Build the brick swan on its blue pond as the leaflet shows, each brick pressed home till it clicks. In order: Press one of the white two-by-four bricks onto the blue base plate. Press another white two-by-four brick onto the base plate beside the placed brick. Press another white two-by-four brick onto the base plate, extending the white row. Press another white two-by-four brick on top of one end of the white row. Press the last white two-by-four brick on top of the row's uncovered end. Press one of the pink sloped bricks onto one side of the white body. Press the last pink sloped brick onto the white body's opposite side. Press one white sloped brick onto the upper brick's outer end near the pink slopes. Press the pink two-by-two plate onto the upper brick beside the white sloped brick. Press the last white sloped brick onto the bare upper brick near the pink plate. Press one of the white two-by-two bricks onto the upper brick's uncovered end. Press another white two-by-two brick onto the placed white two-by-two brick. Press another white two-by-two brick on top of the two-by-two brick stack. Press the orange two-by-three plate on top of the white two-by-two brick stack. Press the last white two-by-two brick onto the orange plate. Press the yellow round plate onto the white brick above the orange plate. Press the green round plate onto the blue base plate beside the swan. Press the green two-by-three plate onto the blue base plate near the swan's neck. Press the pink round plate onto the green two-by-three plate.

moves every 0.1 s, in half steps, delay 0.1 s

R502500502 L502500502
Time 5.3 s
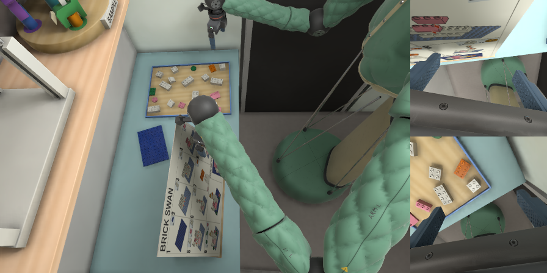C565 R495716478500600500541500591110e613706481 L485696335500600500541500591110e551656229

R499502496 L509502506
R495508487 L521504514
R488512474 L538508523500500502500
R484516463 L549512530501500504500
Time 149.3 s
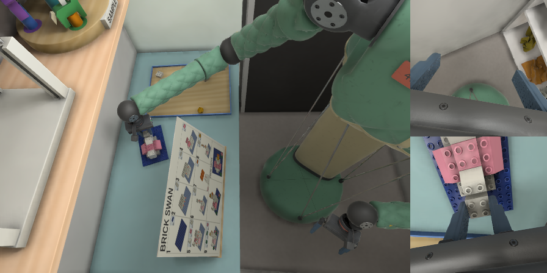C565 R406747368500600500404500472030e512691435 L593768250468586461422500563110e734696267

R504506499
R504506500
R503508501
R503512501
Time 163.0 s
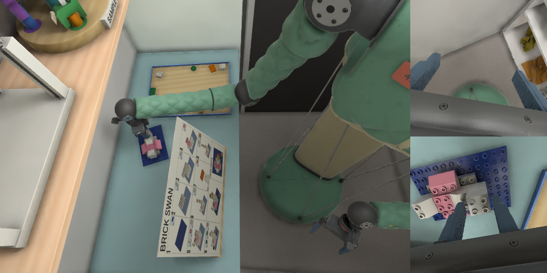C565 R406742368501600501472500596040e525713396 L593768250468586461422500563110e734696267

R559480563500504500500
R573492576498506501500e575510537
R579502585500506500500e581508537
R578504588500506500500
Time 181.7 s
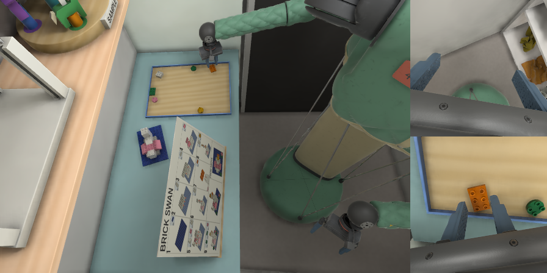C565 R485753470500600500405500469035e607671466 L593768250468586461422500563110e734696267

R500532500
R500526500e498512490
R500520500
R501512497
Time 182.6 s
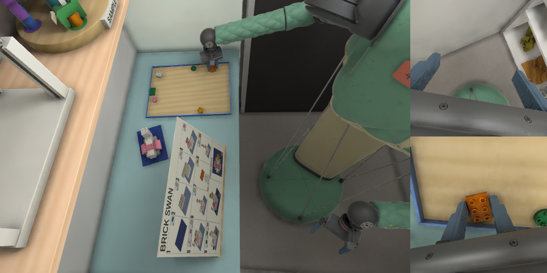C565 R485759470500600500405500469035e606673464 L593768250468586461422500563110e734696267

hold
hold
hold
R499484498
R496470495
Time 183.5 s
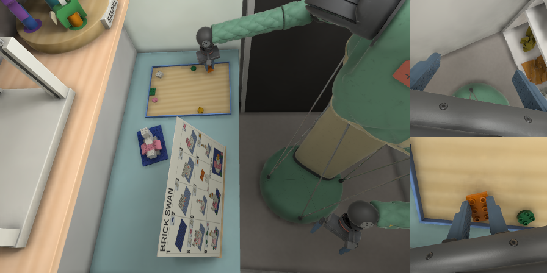C565 R480752463500600500405500469024e604673465 L594768250468586461422500563110e734696267

R435474416e439530494
R434476414e434530491
R435476416e431530488
R435476416500502500500e430532485
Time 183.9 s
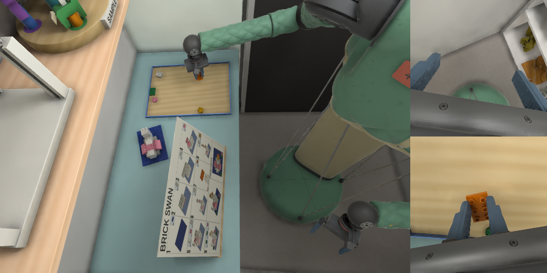C565 R467746446500600500405500469024e592680463 L593768250468586461422500563110e734696267

R434478414e426532482
R434478414e423530479
R436480414e422528477
R433478412e418528472
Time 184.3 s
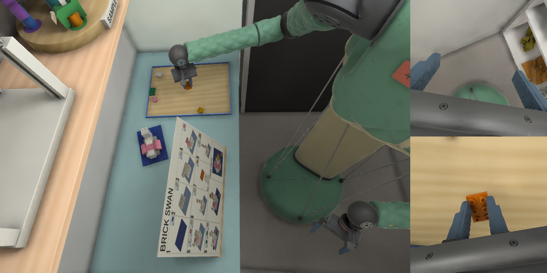C565 R453741428500600500405500470024e576686460 L593768250468586461422500563110e734696267

R435480416498502501500e417526470
R434480414e416526467
R434480414e413524464
R434480414e412520462
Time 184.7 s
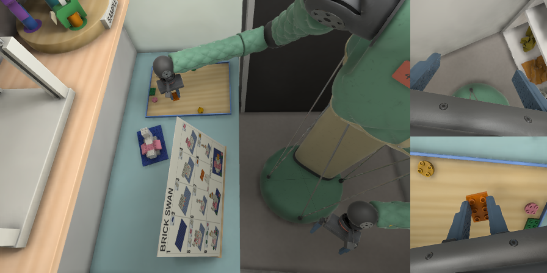C565 R439737410500600499404500471024e559692453 L593768250468586461422500563110e734696267

R437480415e413518459
R437482415501502502500e413516455
R436482413e414512450
R436482413e415510448
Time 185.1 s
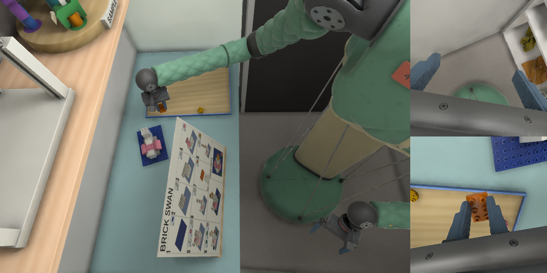C565 R425733392500600500404500472024e540696445 L593768250468586461422500563110e734696267

R437484415500500500500e416508445
R439488421e420506443
R446490429
R458498441
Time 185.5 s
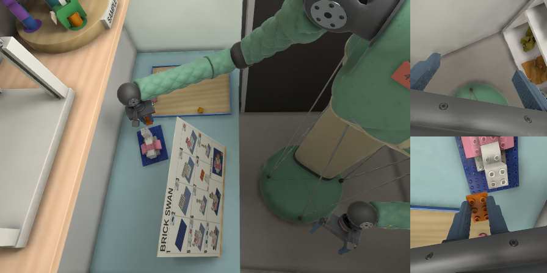C565 R411730375500600500404500472024e522697433 L593768250468586461422500563110e734696267

R473508463
R490518485498502501500
R500514496
hold
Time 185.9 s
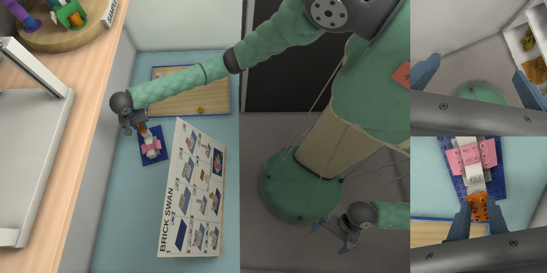C565 R406732368500600500404500473024e515697427 L593768250468586461422500563110e734696267

hold
hold
R502500499
R504500500
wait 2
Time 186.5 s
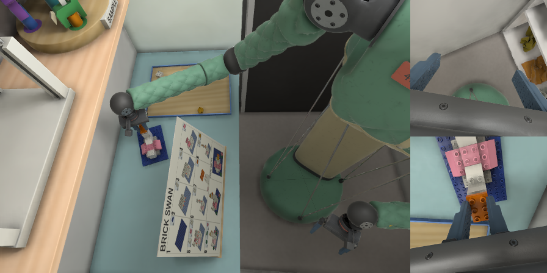C565 R406733368500600500404500473024e515698427 L593768250468586461422500563110e734696267

R503498501
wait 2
R502504499
R502510499
R502510499
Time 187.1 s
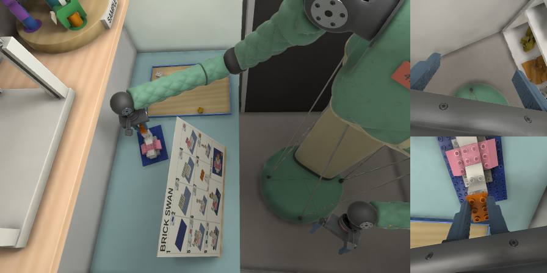C565 R406733368500600500404500473024e515698427 L593768250468586461422500563110e734696267

R503508501
R503510501
R503512501
R502516499
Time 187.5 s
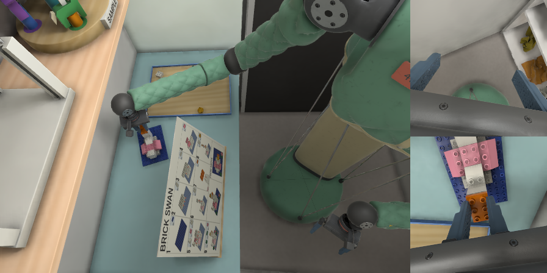C565 R406734368500600500404500473024e515698427 L593768250468586461422500563110e734696267

R502522499
R502524499
R502524499
R502526499
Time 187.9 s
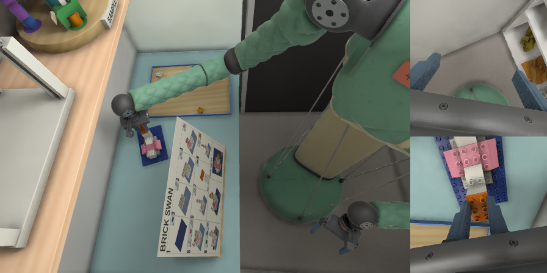C565 R406735368500600500404500473024e515698427 L593768250468586461422499563110e734696267

R503524501
R503516501
R503506501
R503498501e503502497
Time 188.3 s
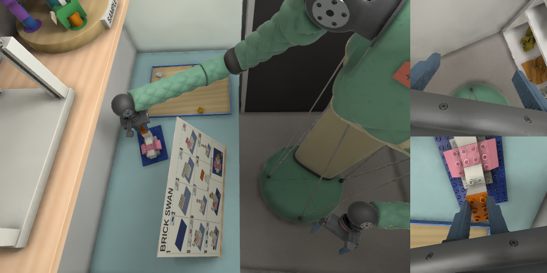C565 R406735368500600500404500473024e515698427 L593768250468586461422499563110e734696267

R503494501e502502495
R503492501
hold
hold
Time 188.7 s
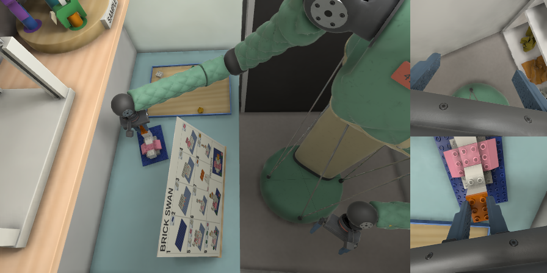C565 R406735368500600500404500473024e515698426 L593768250468586461422500563110e734696267

hold
R502504499
R502506499500500500510
R502506499
